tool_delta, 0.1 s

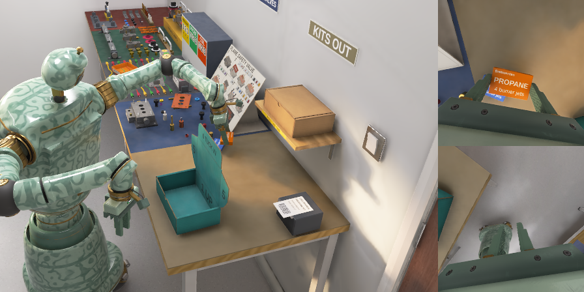R -242 916 920, -4 100 -5, -37 -6 -93, 26. L 73 974 1529, 28 96 -2, -8 0 -100, 79. Base. Camera 1907, 2 56 83, 100 -4 0

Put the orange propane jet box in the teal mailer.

R500498499499500500500 L454518483500500498498
